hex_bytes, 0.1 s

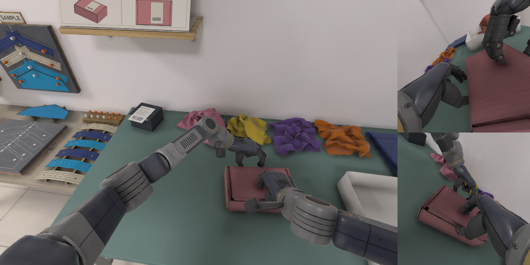R 197 537 317, -2 98 21, 6 -21 98, 38, tips 16 23 124, 24 75 125, 6 76 125, -10 41 66, -21 39 59. L 196 577 452, 33 93 -17, -94 31 -12, 43, tips 19 -17 125, 24 -75 125, 6 -75 125, -10 -40 66, -22 -39 60. Base. Head 8 42. Camera 1421, 0 67 74, 100 0 0

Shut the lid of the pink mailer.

80C7F18158D380D8009377FE7F48008008008008008008008008008008008008008008008008008008009257ED7EA7FB800800800800800800800800800800800800800800800800800
